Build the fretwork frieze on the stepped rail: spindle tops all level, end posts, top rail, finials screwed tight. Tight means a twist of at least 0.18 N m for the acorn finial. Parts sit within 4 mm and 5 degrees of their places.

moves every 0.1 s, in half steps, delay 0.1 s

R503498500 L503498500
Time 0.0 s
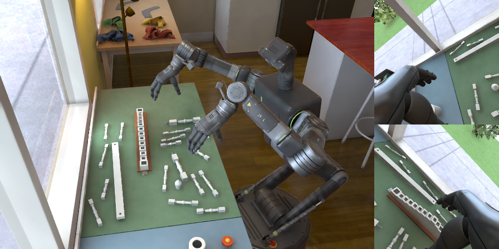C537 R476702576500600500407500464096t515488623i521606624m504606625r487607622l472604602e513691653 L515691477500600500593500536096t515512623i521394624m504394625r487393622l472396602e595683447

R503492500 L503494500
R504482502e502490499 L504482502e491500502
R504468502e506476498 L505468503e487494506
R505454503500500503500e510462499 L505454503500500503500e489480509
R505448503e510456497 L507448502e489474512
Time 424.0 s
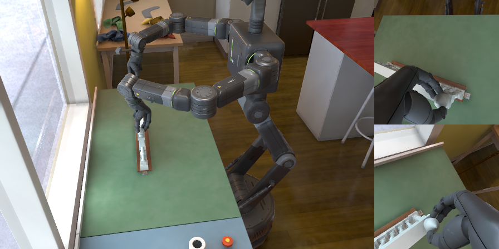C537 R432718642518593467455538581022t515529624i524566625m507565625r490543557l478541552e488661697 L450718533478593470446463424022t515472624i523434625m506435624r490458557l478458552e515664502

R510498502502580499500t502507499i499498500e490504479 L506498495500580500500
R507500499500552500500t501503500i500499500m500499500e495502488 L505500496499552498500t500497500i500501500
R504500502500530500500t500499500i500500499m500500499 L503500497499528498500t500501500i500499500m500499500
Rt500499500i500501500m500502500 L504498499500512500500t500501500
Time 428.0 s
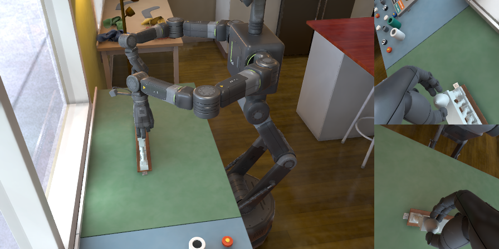C537 R434718641463593506591537484024t515526625i524565626m507565626r490540566l479539559e484664689 L449718531490593536475462589027t515473624i523431625m506430625r490460565l479461558e517662498

Rt500508498i499496499m499496498r500500497l500500498 Lt500503500i500499500m500504500l500500501
R503498500l501500497 Lt501497500i500501500m500499500
Rt500509498i499495499m500495499r500500497 L501498502t501492498i500504499m500501499r500500497l500500498
Ri499494499r500500497l501501498 Lt501491498m500502499
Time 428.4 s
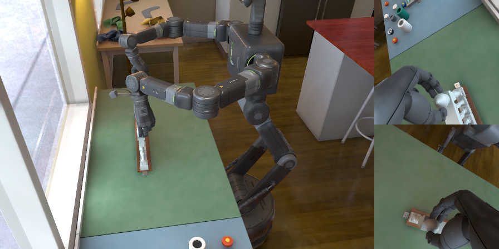C537 R434718641463593503592537492022t516527625i524564626m506564625r490540563l479539557e484664689 L450718531487593535467462586025t515473624i524433625m506434625r490460566l479461559e516662499

Rr500500497l500500498 Li499505499r500500497l501500497
Lr500500497
R503500500500508500500t499506499i500497499m500497499r500501498l500500498 L500498500500508500500r500500497l501499498
R502500499500526500500t499505499m500498499 L500498500500526500500r500500497l500500498
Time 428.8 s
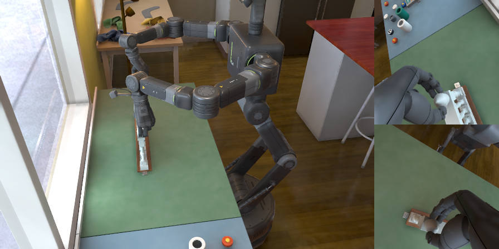C537 R434718641463593503592537492022t515527625i524564626m506564626r490540560l479539555e484664689 L450718531488593535467462587023t515472624i523433625m506434625r490460562l479461556e516662499

R500500497500550500500t499504499i500498499l500501500 L497500500500550500500r500500497l500500498e506490495
R498500494500580500500t500504499r499501501l500500501e501508502 L494500500500578500500
R496498493500598500500r499500502l500500502 L493500501501598502500t500493499r500499498l500499498
R496504493500610500500t501506499 L494504502501610502500e516498481
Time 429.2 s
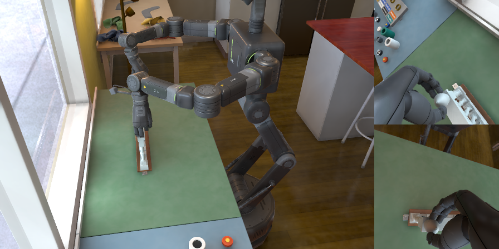C537 R433718640467593516583537459022t514526625i524563625m506564625r490541560l478540555e485663689 L449718531501593538500462593022t516471624i523434625m506435624r490460559l479460554e517661498

R495498494501610502500t502508498m500498499l501500500 L494500502501612502500
R493500495501612502500t502511498i499497500m500497499r500501498l501500498 L494500505500612500500i500503499r499499499l500499499
R492500496500610500500i499497499e508494522 L494502508500610500500
R492500499500612500500t502509498m500496499r500501497l500501498 L496500508500612500500
